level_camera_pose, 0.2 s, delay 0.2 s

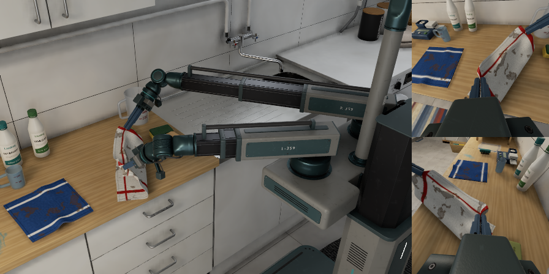R -316 936 1484, -55 66 -51, -69 -1 72, 2. L -277 936 1219, -61 66 44, 59 0 81, 2. Camera 1073, 0 55 83, 100 0 0
R421734621445566449431499572002 L431734555439566544559500581002

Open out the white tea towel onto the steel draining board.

R423718622432539438433500574000 L432718554427539556561500579001
